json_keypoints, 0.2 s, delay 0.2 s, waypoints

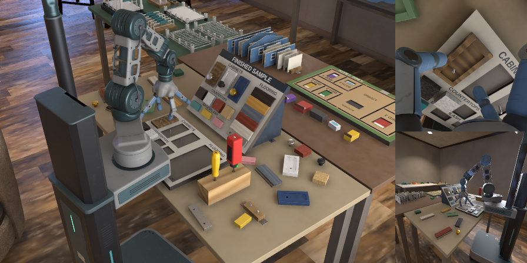R 389 206 74, -7 1 -100, -17 -98 0, 66, tips 0 -43 157, 124 0 138, 0 42 158, -123 0 139. Base. Camera -657 -1077 1137, 57 59 -58, 71 -70 -1
{"arm": {"points": [397.2, 204.8, 193.5, 396.0, 248.6, 73.8, 381.1, 163.8, 73.8], "thumb": [0.0, -42.6, 157.3], "index": [123.9, 0.0, 138.3], "middle": [0.0, 42.5, 157.8], "ring": [-123.3, 0.0, 138.9]}, "base": [0.0, 0.0, 0.000]}

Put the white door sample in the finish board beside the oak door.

{"arm": {"points": [402.0, 125.1, 218.1, 391.5, 193.8, 98.2, 396.9, 55.1, 98.5], "thumb": [0.0, -68.6, 157.3], "index": [123.7, 0.0, 138.1], "middle": [0.0, 69.5, 157.8], "ring": [-124.0, 0.0, 138.7]}, "base": [0.4, 0.0, 0.000]}
